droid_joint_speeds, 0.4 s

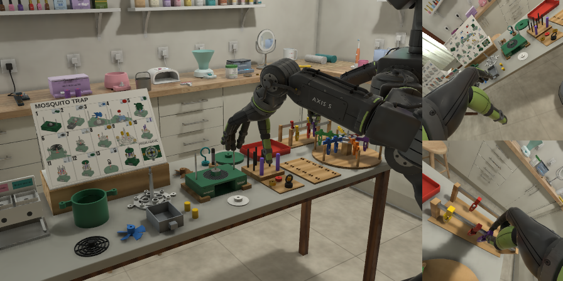R joints 89 73 -116 78 64 -34 50, 513 -551 93, -1 -1 -100, 91 -42 0, 0, tips 15 36 124, 16 59 126, 7 44 67, -10 40 60, -21 40 54. L joints 94 117 -77 122 107 -70 -15, 289 451 311, 0 0 -100, -94 35 0, 96, tips 15 12 123, 21 -106 124, 4 -106 125, -13 -107 122, -28 -104 102. Torso joints 441. Base. Camera -143 1211 646, 55 -76 -33, -81 -58 -2

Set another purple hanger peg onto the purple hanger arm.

[0.19, 0.11, 0.11, 0.13, 0.09, -0.26, -0.19, 1.00, 0.000, 0.000, 0.000, 0.000, 0.000, 0.000, 0.000, 0.000, -0.007, 0.000, 0.002, -0.004, -0.001, 0.004, -0.007, 0.00, 0.00, 0.00, 0.00, 0.00, 0.00, 0.00, 0.00, 0.000, 0.000, 0.000, 0.000, 0.000, 0.000, 0.000, 0.000, 0.000, 0.000, 0.000, 0.000, 0.000, 0.000, 0.000, 0.000, 0.000, 0.000, 0.000]
